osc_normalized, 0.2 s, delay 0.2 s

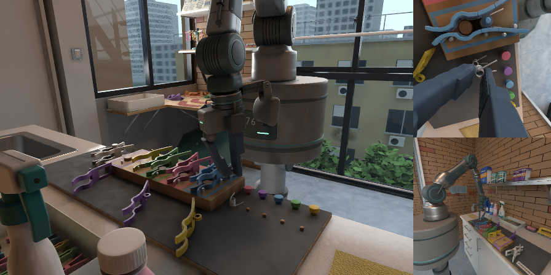R 475 113 99, -9 7 -99, -85 52 11, 13. Base. Camera 967 414 347, -76 -58 -28, -60 80 -3

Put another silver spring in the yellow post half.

[-0.031, -0.277, 0.044, 0.006, 0.018, -0.009, 0.80, 0.000, 0.000, 0.000]
